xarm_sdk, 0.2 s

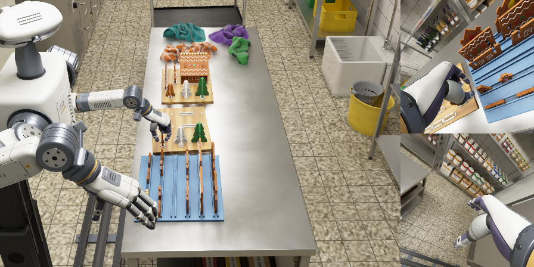R 365 -507 1430, 0 0 -100, 100 0 0, 96, tips 15 -12 123, 21 106 124, 4 106 125, -13 107 122, -28 104 102. L 382 383 970, 0 1 -100, -100 -6 0, 10, tips 15 -29 125, 15 -65 125, 6 -44 75, -10 -40 66, -21 -39 60. Base. Camera 511 -1254 2189, 1 81 -59, 100 -1 1
right.set_servo_cartesian([365.4, -506.8, 1429.8, -180.0, 0.0, 90.0])
right.set_gripper_position(850)
right.move_thumb(14.9, -12.0, 123.1)
right.move_index(21.1, 105.7, 124.2)
right.move_middle(3.9, 106.3, 125.3)
right.move_ring(-12.6, 106.7, 121.6)
right.move_little(-28.1, 104.4, 102.2)
left.set_servo_cartesian([382.5, 383.1, 969.9, -180.0, 0.3, -86.4])
left.set_gripper_position(91)
left.move_thumb(15.2, -29.0, 124.7)
left.move_index(15.4, -64.7, 125.3)
left.move_middle(6.3, -43.8, 74.6)
left.move_ring(-9.5, -40.2, 66.1)
left.move_little(-21.5, -38.9, 59.6)
base.move(0.0, 0.0, 0.0)

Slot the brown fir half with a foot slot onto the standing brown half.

right.set_servo_cartesian([365.4, -507.0, 1429.7, -180.0, 0.0, 90.0])
left.set_servo_cartesian([382.1, 381.7, 957.1, -180.0, 0.3, -89.0])
left.move_thumb(14.8, -28.7, 124.5)
left.move_index(14.8, -64.9, 125.0)
left.move_middle(6.2, -43.8, 74.5)
left.move_ring(-9.6, -40.4, 65.8)
left.move_little(-21.3, -39.0, 59.2)
